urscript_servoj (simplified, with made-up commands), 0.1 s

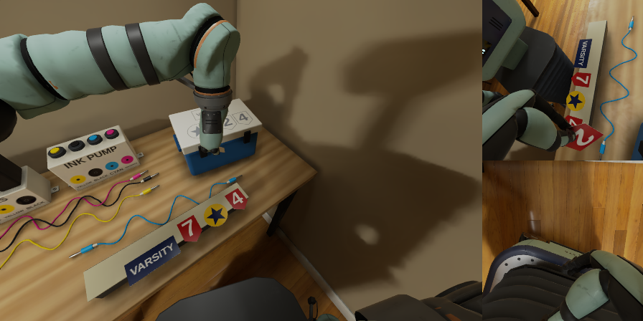R joints -13 6 3 35 87 -40 51, 57 -211 403, 35 82 -45, -28 -37 -89, 81, tips 13 -10 103, 18 89 104, 3 90 105. L joints 110 28 -73 86 -107 118 32, 437 -40 1058, 45 -10 -89, 87 -17 46, 0, tips 13 -34 104, 14 -42 105, 6 -38 53. Torso joints 228. Base. Head -15 42. Camera 148 -22 1348, 62 -19 -77, -25 -97 4
right: servoj([-0.2266, 0.1028, 0.0536, 0.6116, 1.5183, -0.7007, 0.8958])
right: rq_move(0)
right: set_thumb([0.013, -0.010, 0.103])
right: set_index([0.018, 0.089, 0.104])
right: set_middle([0.003, 0.090, 0.105])
left: servoj([1.9214, 0.4849, -1.2672, 1.4993, -1.8716, 2.0612, 0.5527])
left: rq_move(255)
left: set_thumb([0.013, -0.034, 0.104])
left: set_index([0.014, -0.042, 0.105])
left: set_middle([0.006, -0.038, 0.053])
set_torso([0.228])
set_base([0.000, 0.000, 0.0000])
set_head([-0.2545, 0.7311])

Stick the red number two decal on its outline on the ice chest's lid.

right: servoj([-0.2256, 0.1026, 0.0546, 0.6095, 1.5197, -0.7009, 0.8933])
left: servoj([1.9213, 0.4846, -1.2669, 1.4998, -1.8719, 2.0607, 0.5539])
left: set_thumb([0.014, -0.041, 0.102])
left: set_index([0.016, -0.034, 0.102])
left: set_middle([0.006, -0.037, 0.053])
set_base([0.022, -0.017, -0.1204])
